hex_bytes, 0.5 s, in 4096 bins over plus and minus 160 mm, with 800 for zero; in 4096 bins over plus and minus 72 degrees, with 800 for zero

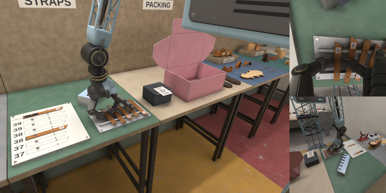R -147 473 668, 10 99 7, 81 -12 58, 12, tips 0 -19 158, 30 113 167, 0 17 160, -30 114 166. Base. Camera 496, 3 49 87, 100 -5 0

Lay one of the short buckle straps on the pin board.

7DE79D64987D8958F8FFF8008008008008008008007F17F680080E7EE800800800
